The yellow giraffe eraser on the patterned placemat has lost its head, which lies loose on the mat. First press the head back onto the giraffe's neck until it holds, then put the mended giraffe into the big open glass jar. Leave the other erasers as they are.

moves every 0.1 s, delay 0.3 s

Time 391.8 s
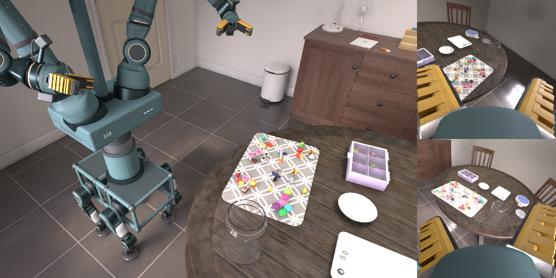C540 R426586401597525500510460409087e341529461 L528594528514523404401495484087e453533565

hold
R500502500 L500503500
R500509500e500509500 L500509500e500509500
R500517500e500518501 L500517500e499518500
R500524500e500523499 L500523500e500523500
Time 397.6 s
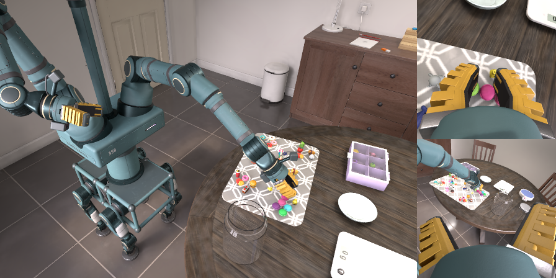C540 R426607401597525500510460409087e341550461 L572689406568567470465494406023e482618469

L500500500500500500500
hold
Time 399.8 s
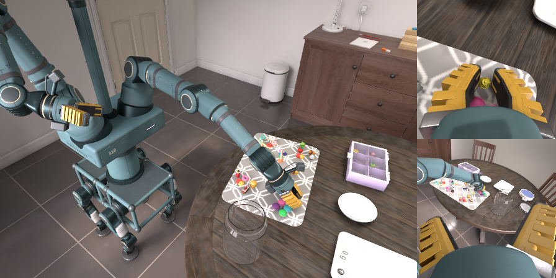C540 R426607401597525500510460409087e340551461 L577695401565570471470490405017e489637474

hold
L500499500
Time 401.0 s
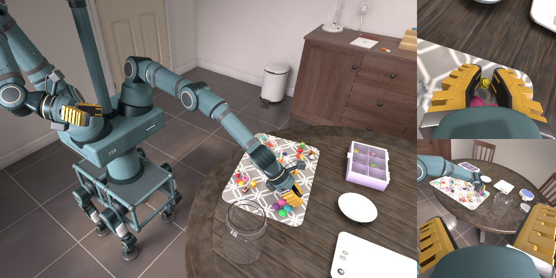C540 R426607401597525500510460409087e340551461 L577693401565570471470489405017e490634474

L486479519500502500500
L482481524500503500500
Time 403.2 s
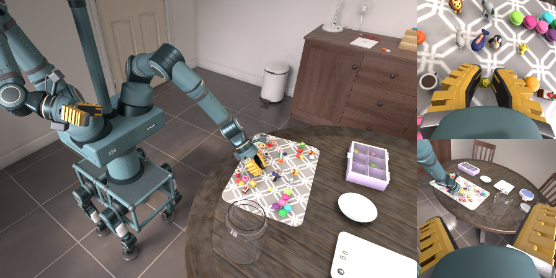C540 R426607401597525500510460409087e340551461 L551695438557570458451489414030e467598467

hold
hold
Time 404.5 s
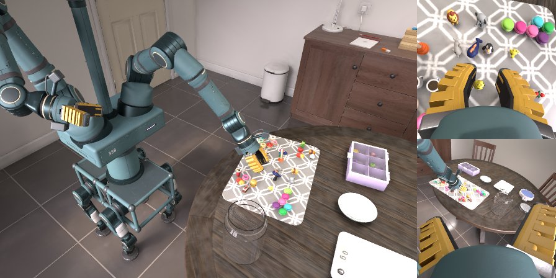C540 R426607401597524500510460409087e340550461 L552686436554577466446500416030e473587478

L508489480512503506500
L508496477512502510500
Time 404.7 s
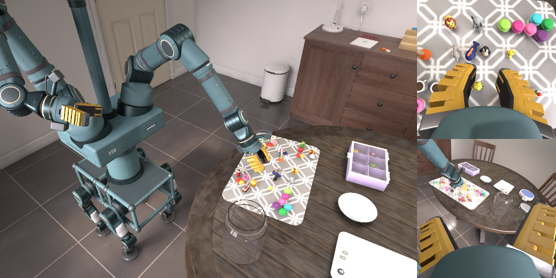C540 R426607401597525500510460409087e340551461 L553684434552580471444506418039e481586488

L505503475511501512500
L504507476509500514500
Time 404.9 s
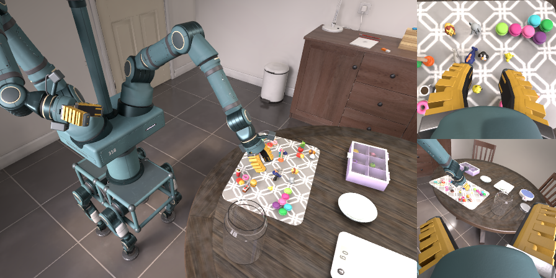C540 R426607401597524500510460409087e340551461 L555681430549584477442512419039e489589495

L504510480507500516500
L505513485505499516500
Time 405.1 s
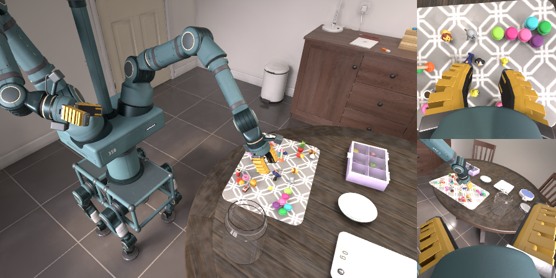C540 R426607401597525500510460409087e340551461 L556681426543589482441513421039e494597494

L503514489503499515500
L501512493502500512500
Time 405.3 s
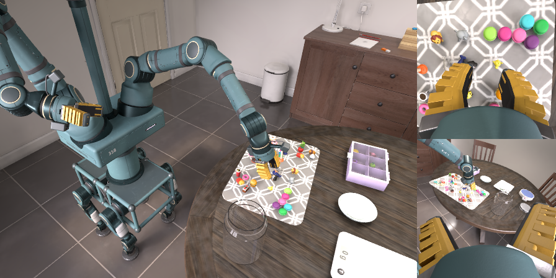C540 R426607401597525500510460409087e340551461 L557682421533594488440511421039e497608490

L501509497501500509500
L501505500500499505500
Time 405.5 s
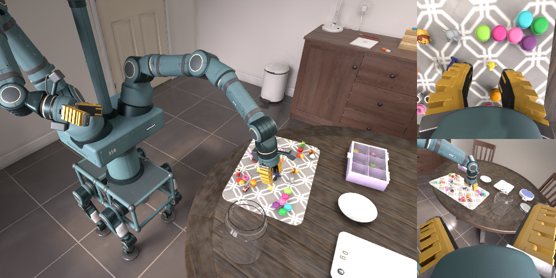C540 R426607401597525500510460409087e340551461 L558685418521597492439506421039e497619486

hold
hold
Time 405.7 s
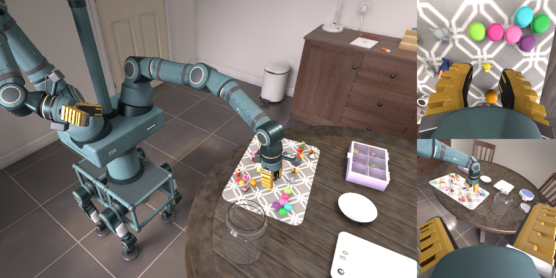C540 R426607401597525500510460409087e340551461 L558688417511599493438501421039e496628482

hold
hold
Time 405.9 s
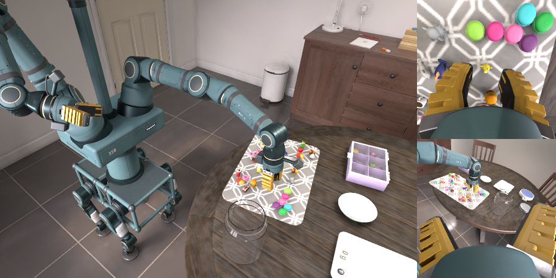C540 R426607401597525500510460409087e340551461 L558689417509599493439500421039e496629482

L500503499500500500485
L500507499
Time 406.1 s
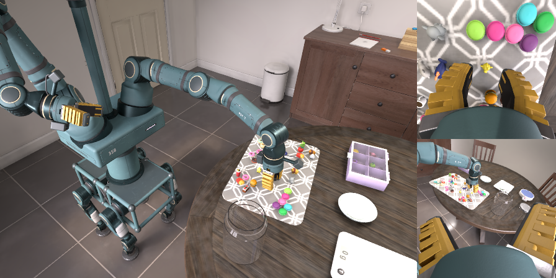C540 R426607401597525500510460409087e340551461 L558689417510599493439500421039e496629482

L500513499
L501515500
L501514500
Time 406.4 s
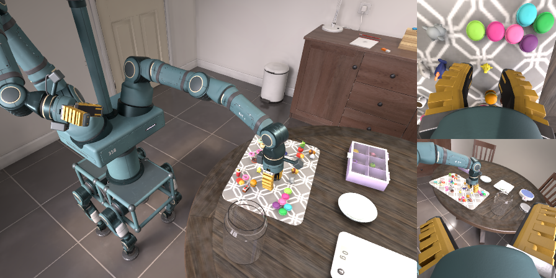C540 R426607401597525500510460409087e340551461 L558690417510599493439500421039e496631481

L500511500
L500507500
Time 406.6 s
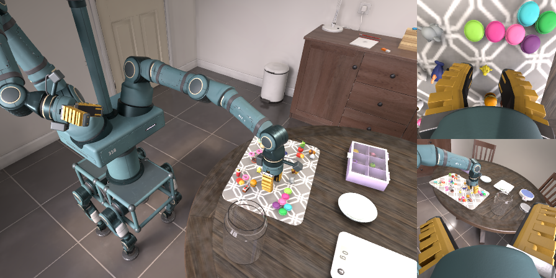C540 R426607401597525500510460409087e340551461 L558693417509599493439500421027e496633481

L500505500499500500491
hold
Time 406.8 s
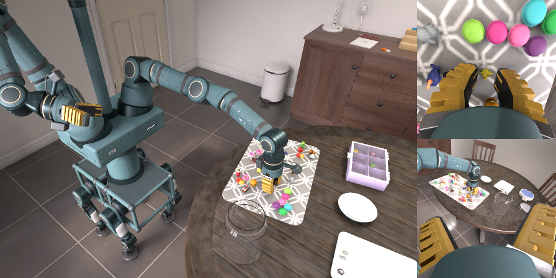C540 R426607401597525500510460409087e340551461 L558696417509599493439500421026e496635480

L500501500
hold
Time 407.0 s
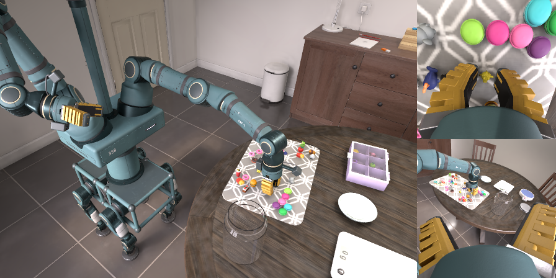C540 R426607401597525500510460409087e340551461 L558697417509599492439500421019e496635481

L500501500500500500490
hold
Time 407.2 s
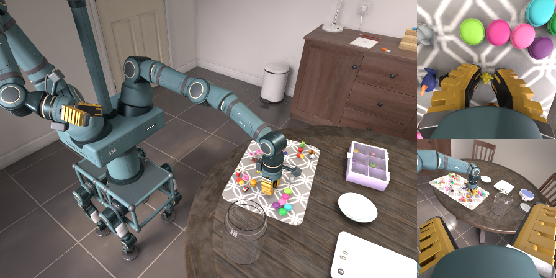C540 R426607401597525500510460409087e340551461 L558697417509599492439499421019e496635481

hold
hold
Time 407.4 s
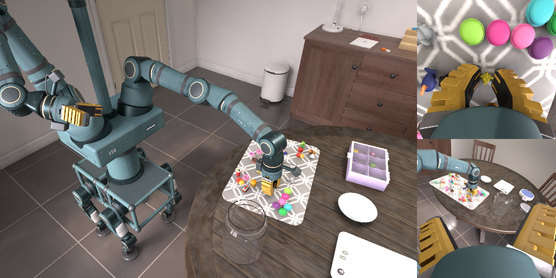C540 R426607401597525500510460409087e340551461 L558697417509599492439499421014e496635481

hold
hold
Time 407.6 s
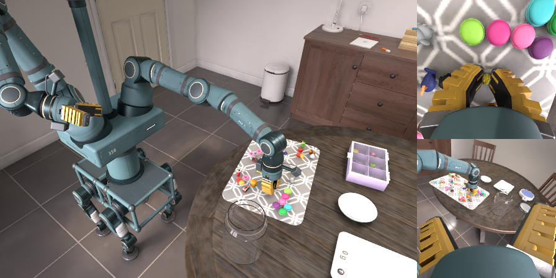C540 R426607401597525500510460409087e340551461 L558697417509599492439499421010e496635481

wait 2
L500499500
L500498500
L500496500
L499496500
